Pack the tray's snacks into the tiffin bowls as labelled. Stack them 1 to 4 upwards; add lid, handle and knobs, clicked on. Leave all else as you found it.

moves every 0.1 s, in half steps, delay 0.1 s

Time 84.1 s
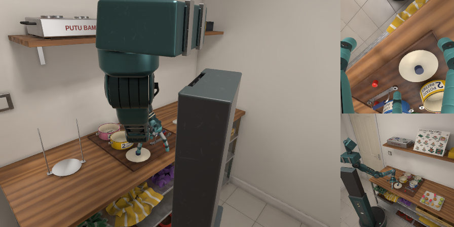C525 R482658487500600500407500537148t500416653i573542653m427542653e472603428

hold
R490502506504504502500t500503501i496498501m504498501
R475506518507510504500t500510503i488493504m512493504
R457508530511516506500t500503501i498499501m502499501
R444508538516524508500t500515503i481489504m519489504
R435506543518528509500t500497498i504502498m496502498
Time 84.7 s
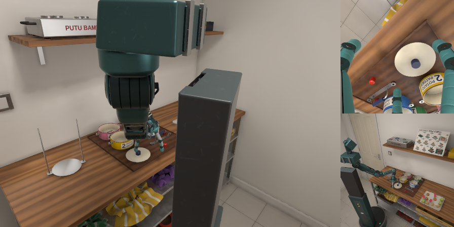C525 R474660493496600508412493547135t500423655i565538655m435538655e469599431

R435500543517530511500t500499498i502501497m498501497
R435494538516530513500t500497497i506504496m494504496
R436492536515530515500t500502499
R433488533515532515500t500505499i498499499m502499499
R433484528512532515500t500508501i493496502m507496502
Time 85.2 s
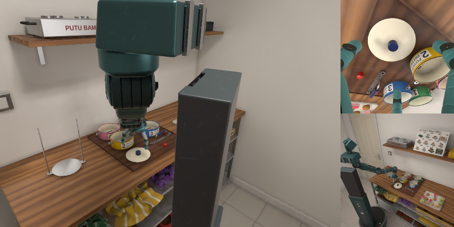C525 R456658504490596525431476568133t500426653i565537653m435537653e463591437

R430482522510532516500t500519502i478487503m522487503
R430480517507532517500t500502500i497498500m503498500
R427478514505532516500t500498499i501501498m499501498
R427476509502530517500t500494498i506504497m494504497
R428474503501530516500t500500499i500500498m500500498
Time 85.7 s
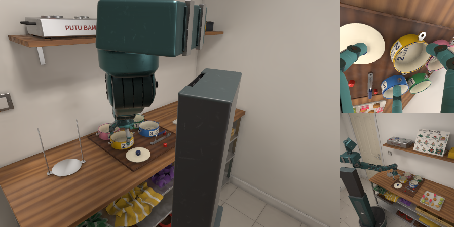C525 R436653508485593534458463583118t500432653i558533653m442533653e456583441

R427474498500530518500t500505500i495497500m505497500
R425474492498530517500t500519500i478488500m522488500
R424472490496528516500t500505500i498499500m502499500
R423472482494528515500t500501500i500500499m500500499
R426474477494528515500t500495500
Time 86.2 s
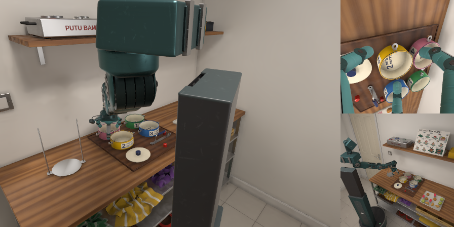C525 R416646506481591536488461591098t500441653i549528653m451528653e449579440

R428474474493528514500t500500499i500500499m500500499
R431476468490528515500t500502499i498499500m502499500
R431476464488528514500t500513499i482490499m518490499
R434478458487526511500t500503500i497498500m503498500
R437478456488526510500t500504500i498499500m502499500
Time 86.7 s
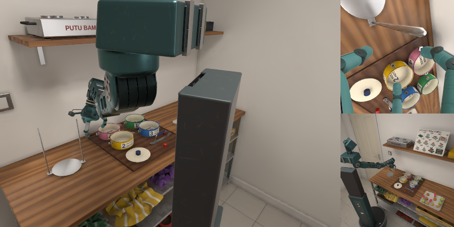C525 R397639497480592533517470594081t500448652i541524652m459524652e442581436

R442478451486528509500i502501501m498501501
R446480447486528509500i497498500m503498500
R450482444485526508500t500512499i483490497m517490497
R456484441486526506500t500503500i498499500m502499500
R460486438486526504500i499499500m501499500
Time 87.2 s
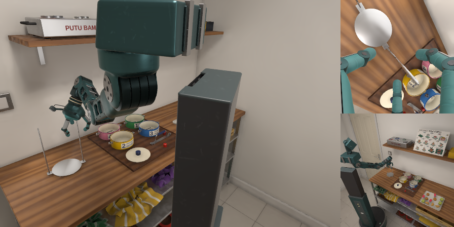C525 R383634482481595526542484589067t500454652i534520651m466520651e438587429

R466488435485526503500t500510499i491495499m509495499
R470488432484526501500t500500501i500500501m500500501
R475490428484526501500t500504501i499500501m501500501
R481490424484526501500t500499501i503502501m497502501
R487492417485530499500t500502500i498499500m502499500
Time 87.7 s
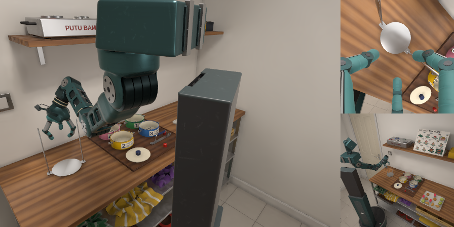C525 R375631463485597517563496578066t500456653i535520653m465520653e435595420

R489494404484534496500t500509498i489494497m511494497
R494496395483534493500t500503499i497498499m503498499
R500496392484534492500t500501500i503502500m497502500
R504496394484532492500
R503498395485532490500
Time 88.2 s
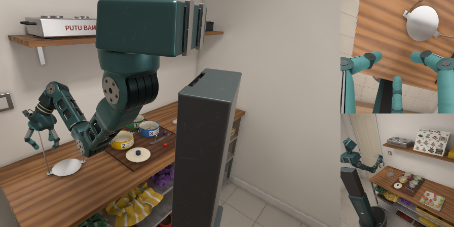C525 R374629435494600506583502555061t500460652i533519652m467519652e436606405

R503498409489528492500
R502498431492520494500
R501498460494510495500
R499500484497504496500
R498500499
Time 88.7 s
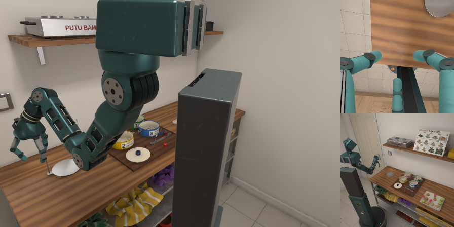C525 R375629419500600500591500541064t500460652i535520652m465520652e436609397

hold
hold
hold
B499500499
B492500491
B479500476
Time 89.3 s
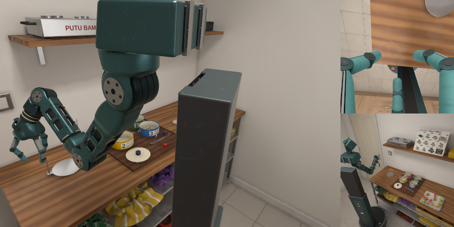C525 R375629420500600500591500541064t500460652i535520652m465520652e436609397

R506498501 B465501459
B454502445
R516492498 B445503436
B440504431
B438504429
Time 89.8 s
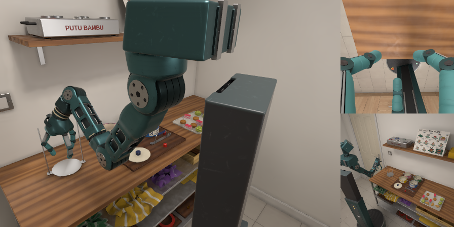C525 R408629431500600500597500524064t500460652i535520652m465520652e468609398

B441504432
B447503440
B455502450
B467502463
B481501477
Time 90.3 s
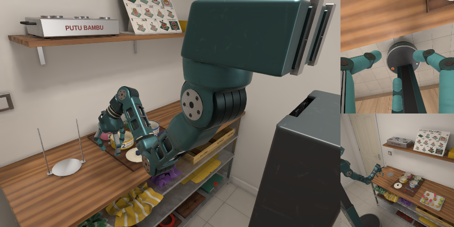C525 R451628435500600500600500501064t500460652i535520652m465520652e499609390

R492504504
R488506505
hold
hold
hold
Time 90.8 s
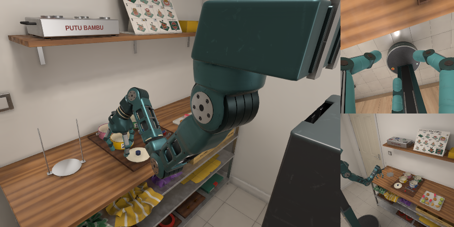C525 R454629436500600500600500499064t500460652i535520652m465520652e501609390

hold
hold
hold
hold
B500500499
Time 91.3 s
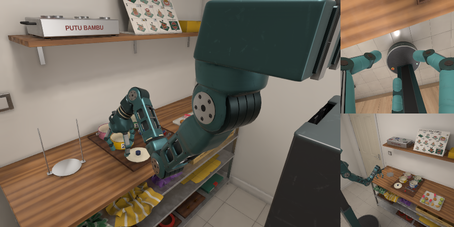C525 R455629436500600500600500499064t500460652i535520652m465520652e501609390

B500500495
B500500488
B500500479
B500500472
B500500465
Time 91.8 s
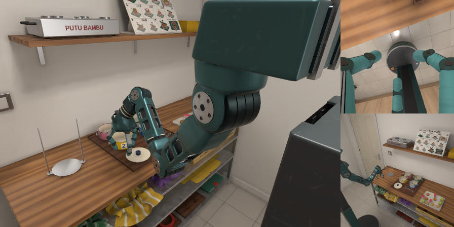C525 R459629439500600500600500494064t500460652i535520652m465520652e504609392

R502500502 B500500459
B500500452
B500500447
B500500441
B500500436
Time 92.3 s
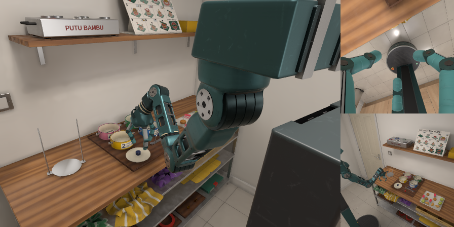C525 R477629451500600500598500480064t500460652i535520652m465520652e513609396

R500500502 B500500431
B501500426
B501500423
R502500499 B500500420
B500500418
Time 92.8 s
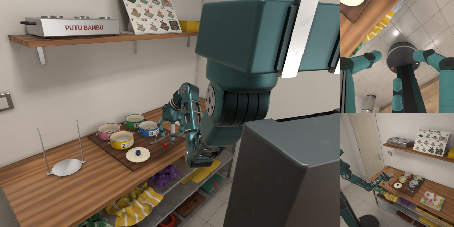C525 R510629464500600500589500455064t500460652i535520652m465520652e530609402

B500500417
B500500415
B500500415
B501500415
B501500416
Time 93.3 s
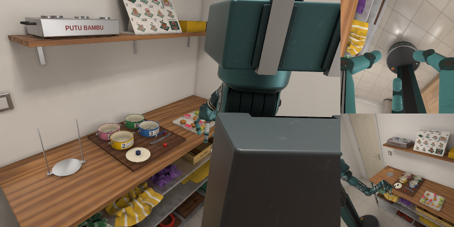C525 R556629466500600500569500427064t500460652i535520652m465520652e557609401

B500500417
B500500420
B500500422
B500500426
B500500430
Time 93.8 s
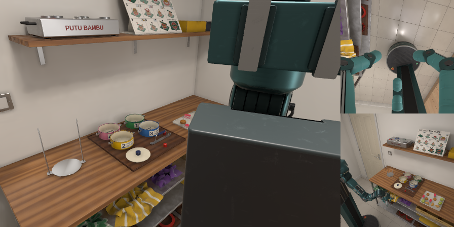C525 R595629456500600500544500410064t500460652i535520652m465520652e576609393

B500500435
B500500439
B500500445
B501500452
R497500501 B501500458
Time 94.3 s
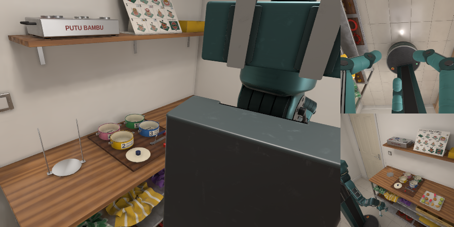C525 R622629440500600500522500402064t500460652i535520652m465520652e588609384

B500500464
B500500471
B500500479
B500500486
R498500502 B500500493
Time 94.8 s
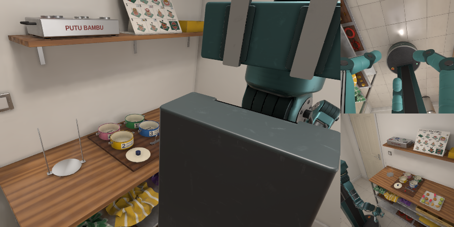C525 R633629431500600500512500401064t500460652i535520652m465520652e593609380

B503500501
B508500508
B516501515
B524501522
B532501527
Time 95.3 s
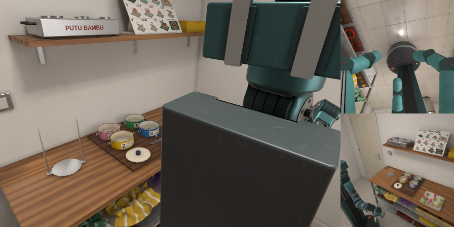C525 R633628436500600500514500401064t500460652i535520652m465520652e595609386

B539501531
R501502506 B545502538
B551502545
B556503549
B561503553
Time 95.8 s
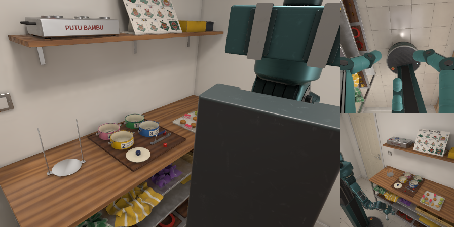C525 R631629468500600500527500404064t500460652i535520652m465520652e601609414

B565503557
B568504559
B570504563
B571504563
B572505563
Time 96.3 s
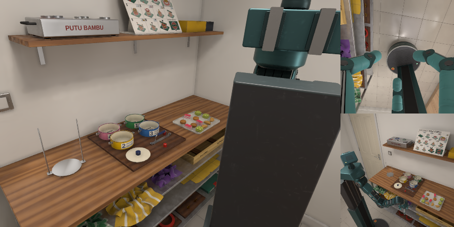C525 R619629515500600500548500412064t500460652i535520652m465520652e601609456

B572505564
B570504561
B569504559
B566504558
B562504555
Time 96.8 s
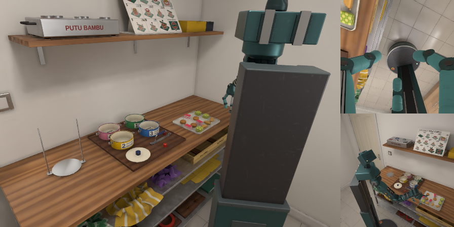C525 R597629556500600500566500425064t500460652i535520652m465520652e594609491

B558504550
B553503546
B547503539
B541502534
B534502528
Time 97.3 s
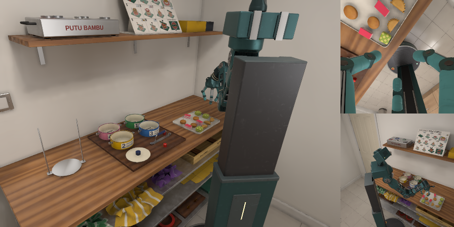C525 R569629590500600500580500440064t500460652i535520652m465520652e578609527

R502498496 B527501521
B519501513
B512501507
hold
hold
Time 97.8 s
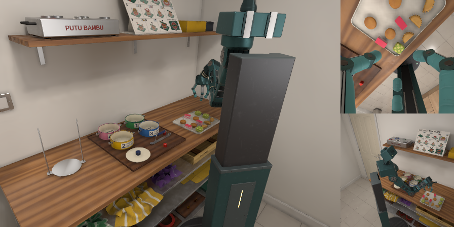C525 R558629600500600500584500445064t500460652i535520652m465520652e573609536

R502498496
hold
hold
hold
hold
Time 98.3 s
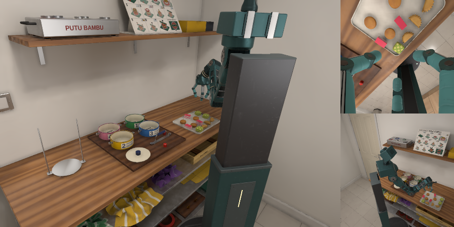C525 R559629600500600500584500445064t500460652i535520652m465520652e573609536

hold
hold
B500500500
R500508500e500508500
R498522501e500522500
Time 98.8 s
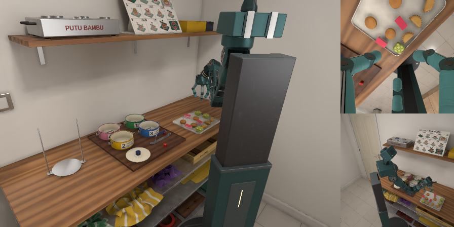C525 R559629600500600500584500445064t500460652i535520652m465520652e573610536

R500536500e500536500
R500546500e499544498
R500554500e500546496
R500548500e501544497
R500544500e499542498
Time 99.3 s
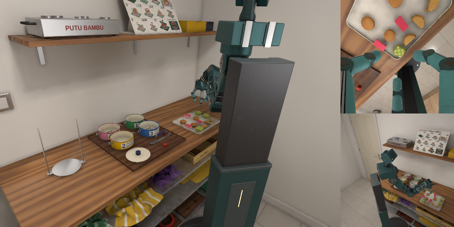C525 R558639600500600500584500445064t500460652i535520652m465520652e573618536

R500540500e500540500
R500540500e500540500
R500538500e500540500
R500538500e501540502
R500540500e501540502
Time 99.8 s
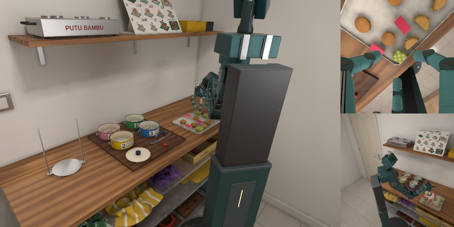C525 R559652600500600500584500445064t500460652i535520652m465520652e573632535

R500542500e500542500
R500542500e500542500
R500538500e501540502
R500528500e501538506
R500514500e501524506
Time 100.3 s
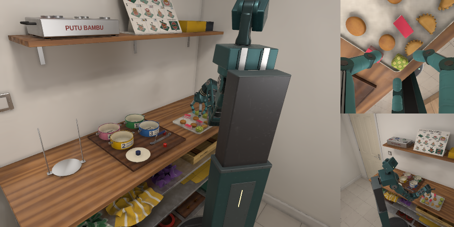C525 R559662600500600500584500445064t500460652i535520652m465520652e573643536

hold
hold
hold
hold
hold
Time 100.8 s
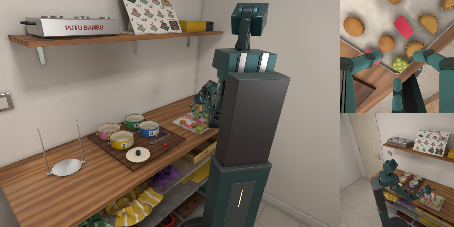C525 R559663600500600500584500445064t500460652i535520652m465520652e573644536

E509499
E531498
E563495
E597493
E624491
E639489
